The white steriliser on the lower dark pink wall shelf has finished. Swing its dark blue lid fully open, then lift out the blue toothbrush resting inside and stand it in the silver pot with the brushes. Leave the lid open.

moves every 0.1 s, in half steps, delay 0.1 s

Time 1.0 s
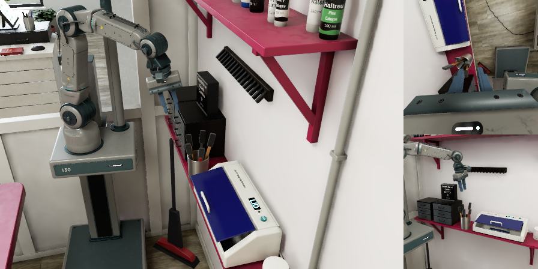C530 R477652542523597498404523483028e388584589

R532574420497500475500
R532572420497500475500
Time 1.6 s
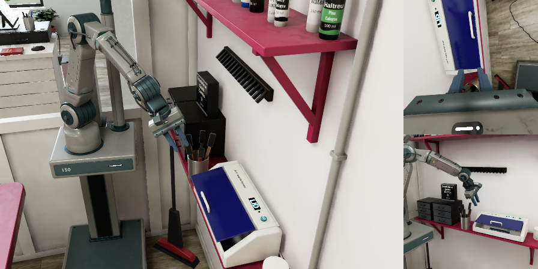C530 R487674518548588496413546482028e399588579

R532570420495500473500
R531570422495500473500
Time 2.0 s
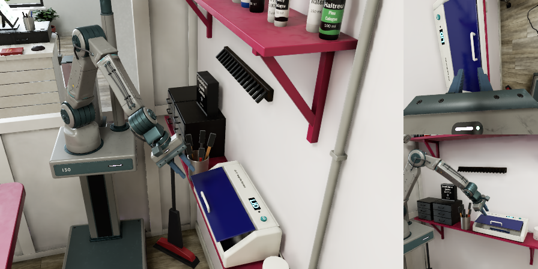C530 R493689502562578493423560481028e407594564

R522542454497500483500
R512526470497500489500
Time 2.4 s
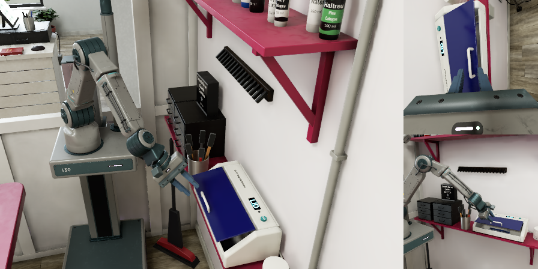C530 R497697493570571492429568480028e409601552

hold
hold
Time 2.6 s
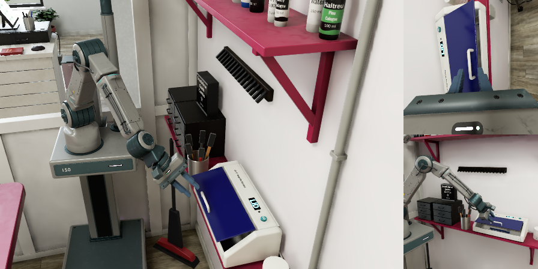C530 R497697493570571492429568481028e410602551

R501500501500500500497
R507504501
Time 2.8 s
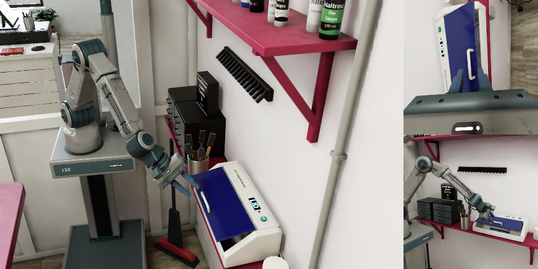C530 R497697493570571492429568481028e409602551

R513510501
R523520500
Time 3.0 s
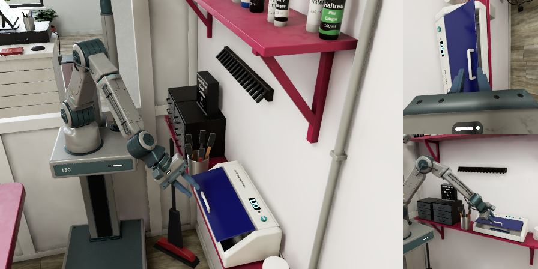C530 R498698493570571492429568481025e410602550

R532528498
R537532496
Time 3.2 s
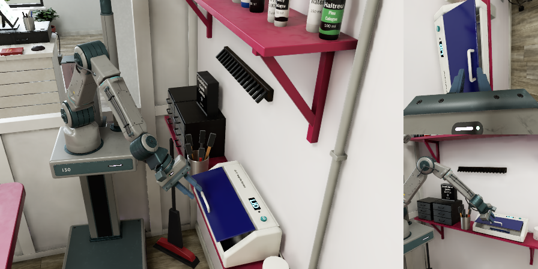C530 R500700493570571492429568481025e411604549

R534530497
R525524499
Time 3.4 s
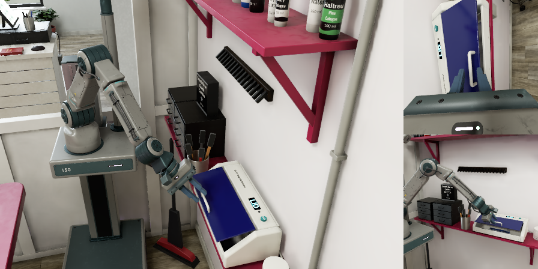C530 R504704492570571492429568481025e414606547

R517516500
hold
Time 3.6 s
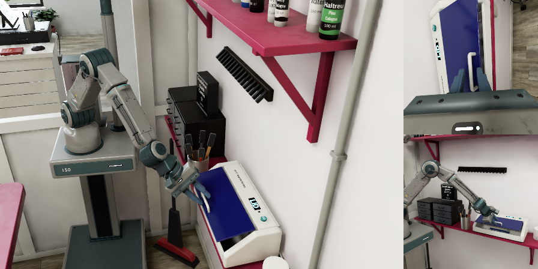C530 R507706492570571492429568481025e416609546

hold
hold
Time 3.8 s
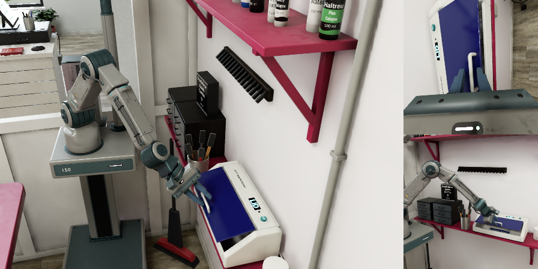C530 R507706492570571492429568481025e417609545

R500500500500500500475
hold
hold
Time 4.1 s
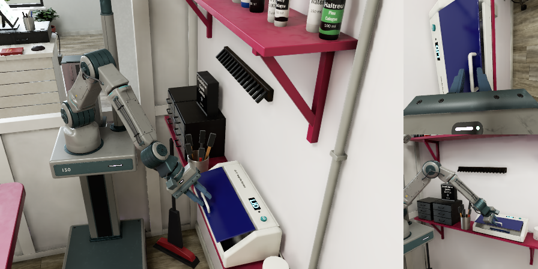C530 R507706492570571492429568481017e417609545

hold
R500498500
hold
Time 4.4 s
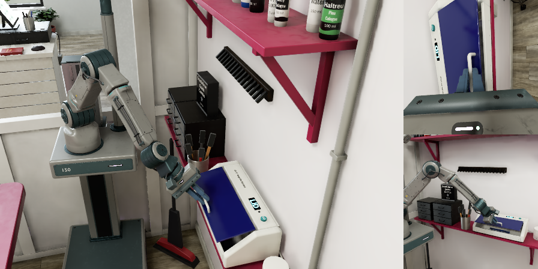C530 R507707492570571492429568481007e417609545

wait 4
R500496500
hold
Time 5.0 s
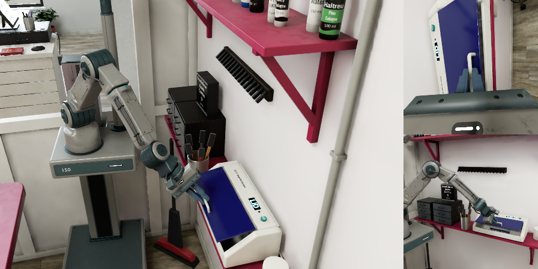C530 R507707492570571492429568481007e417609545

hold
hold
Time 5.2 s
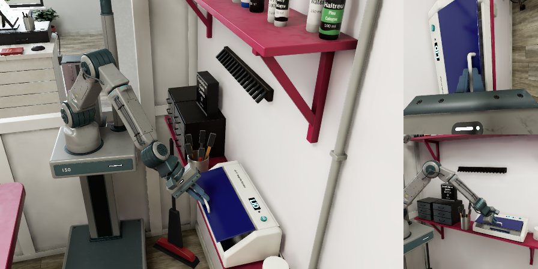C530 R507706492570571492429568481007e417609546

R501488501499498501500
R503478500499498504500
R507458501496498510500
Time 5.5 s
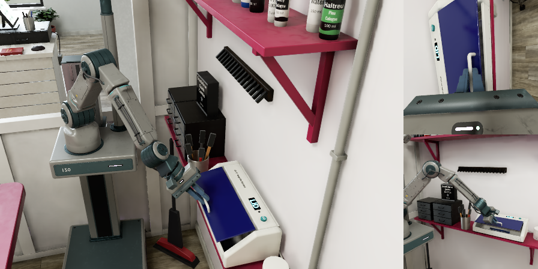C530 R507706492569572492428567481007e417609546

R513444504495498514500
R521434507493498519500
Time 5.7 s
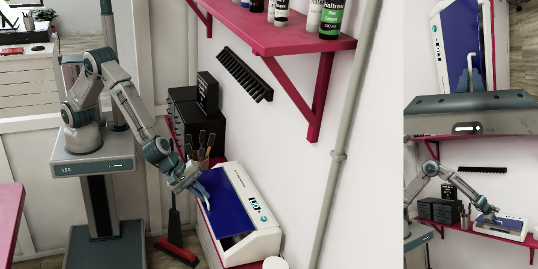C530 R507703492566575491425564481008e419608550

R530432509493498519500
R538436512493498519500
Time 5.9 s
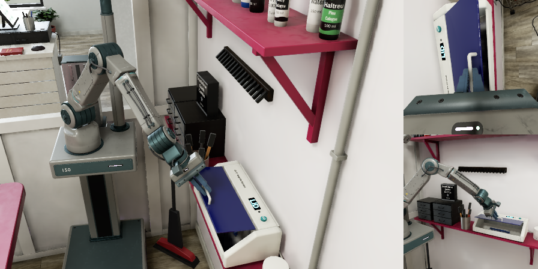C530 R509696493560579490421557480008e422606556

R547442515493498519500
R554450516495498520500
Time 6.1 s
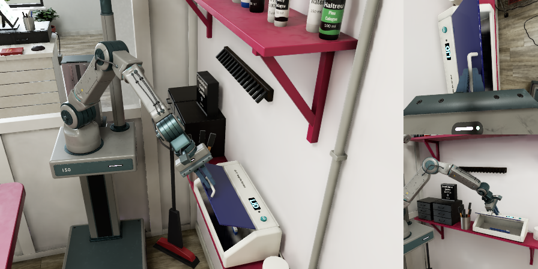C530 R512690493554583487416551479008e426606561

R558456517495496520500
R564466517493496521500
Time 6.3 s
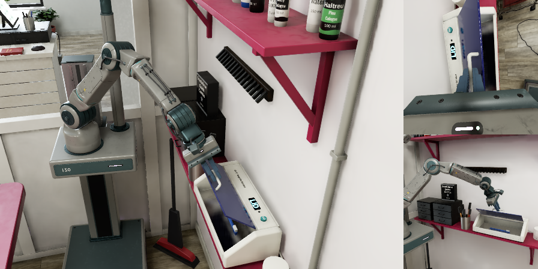C530 R517685495547587485413543478008e431608565

R568472518495498520500
R568482518495498520500
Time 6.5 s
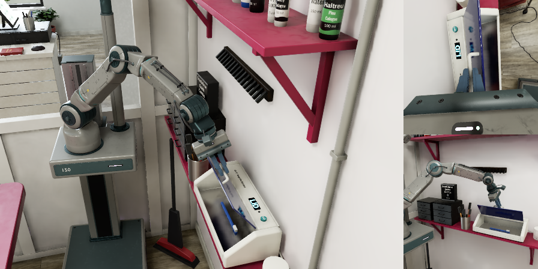C530 R523681496539590484409535477008e437612566

R564490517495496517500
R548496513496496513500
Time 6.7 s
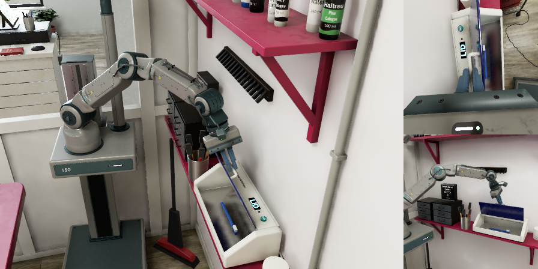C530 R529679498532593482407528476008e443619566

R533500509497498506500
R517500505499498501500
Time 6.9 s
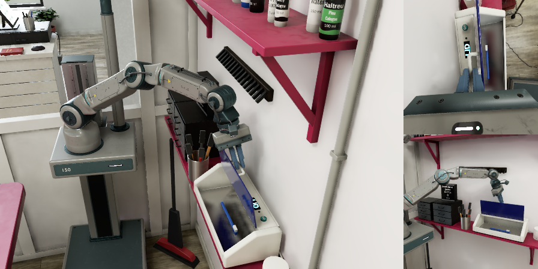C530 R534678500527594480406522475008e448627564

hold
hold
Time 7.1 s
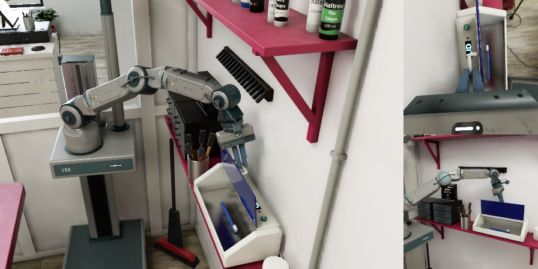C530 R536678500525595480405520475007e450630563

hold
R504502501501498499510
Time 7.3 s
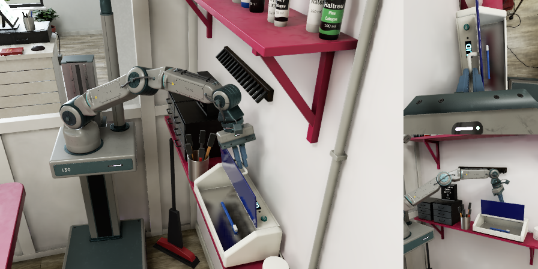C530 R536678500525595480405520475007e450630563

R506502503501498499509
hold
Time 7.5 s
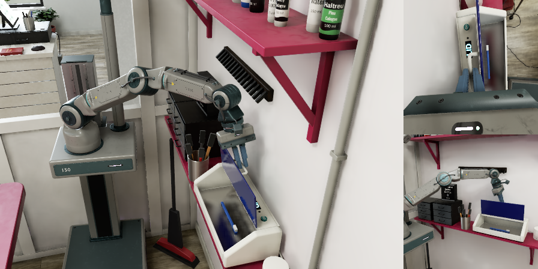C530 R536678500525595480405520475018e450630563

hold
R503496500
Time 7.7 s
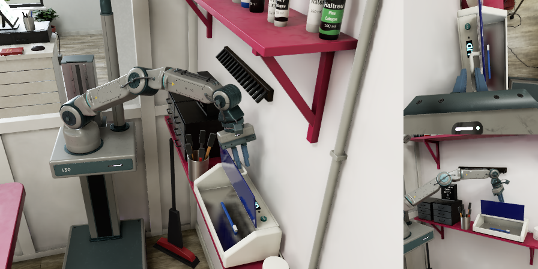C530 R536678500525595480405520475017e450630563

R501488501
R501470501
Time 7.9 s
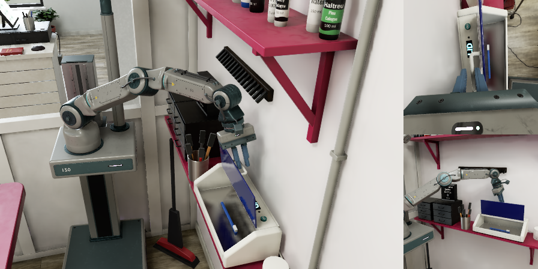C530 R536678500525595481405520475017e450630563

R501446501
R486438497500498497500
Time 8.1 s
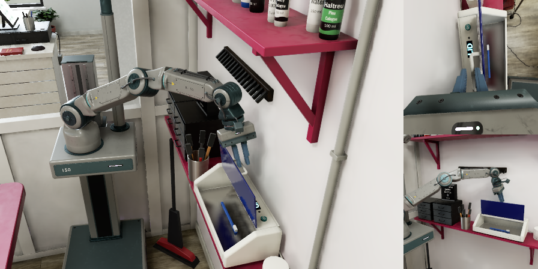C530 R537675500526595481405520475016e450630562

R456452488506498497500
R430474477510498496500
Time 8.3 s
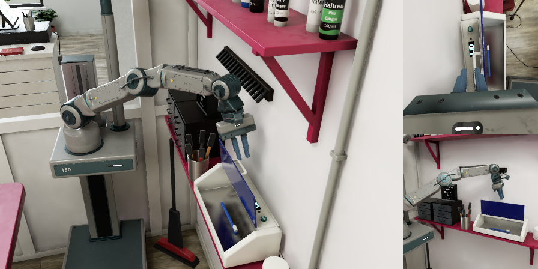C530 R535669500526595481406521474016e449630561

R419504472513496493500e446428512
R434544467514496491505
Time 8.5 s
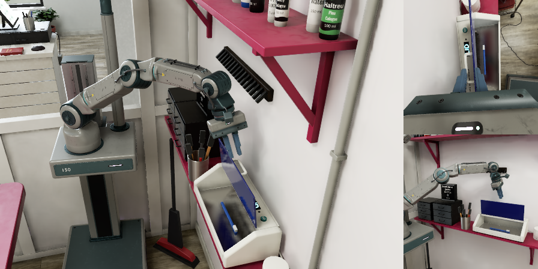C530 R527666497529595485406524474016e444623562

R467574468515496493500
R495592468514496494500
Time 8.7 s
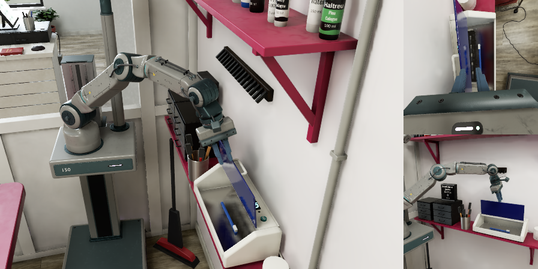C530 R521672494532594490408529474021e439617562

R511598469513496493500
R512598473513496493500
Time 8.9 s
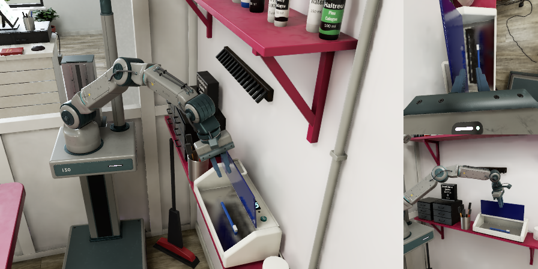C530 R521682491534594496409532474021e439619558

R512596473513496493500
R514596471511496494500
